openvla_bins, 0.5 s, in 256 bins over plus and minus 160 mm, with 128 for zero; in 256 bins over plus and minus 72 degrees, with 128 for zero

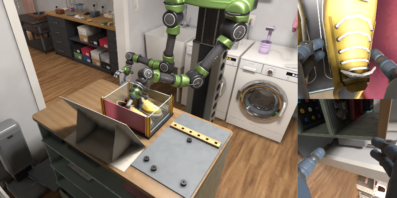R -263 -163 1955, -58 75 -32, -30 -56 -77, 80, tips 0 -49 146, 12 48 147, -12 48 147. L -93 75 1362, -15 92 36, -56 22 -80, 79, tips 0 49 145, 12 -47 147, -12 -48 147. Base. Camera 1748, 0 -83 -55

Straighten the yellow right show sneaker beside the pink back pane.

128 128 128 128 128 128 162 128 128 128 128 128 128 128 128 128 127 132 127 133 131 125 159 128 128 128 128 128 128 128 128 128 128 128 128
